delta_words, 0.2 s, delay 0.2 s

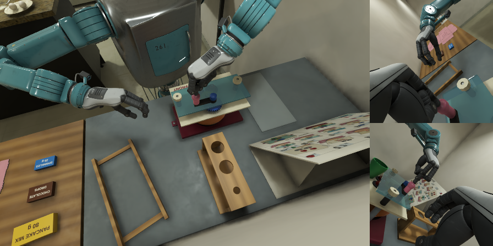R -171 401 268, 50 86 -8, 85 -50 -13, 36, tips 15 21 125, 24 72 126, 6 72 125. L 6 382 322, -16 98 -10, 84 19 51, 0, tips 21 -44 80, 17 -49 125, 6 -44 75. Base. Camera 603, -7 87 49, 100 8 0

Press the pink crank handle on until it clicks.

R right 1 down 1 near 1 tipaway 0 close 1t500500500i500500500m500499500 L right 7 down 20 away 1 cw 1 tipright 1t500500500i500501500m500500500 B500500500
